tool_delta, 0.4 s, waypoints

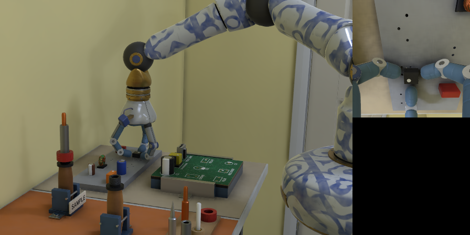R -87 438 1354, 0 100 0, -67 0 74, 31, tips 0 -24 131, 20 11 131, -20 12 131. Base. Camera 455, 1 24 97, 100 -2 0

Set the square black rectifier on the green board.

R505497500500500500503t500499501i502501502m498501502 B500500500
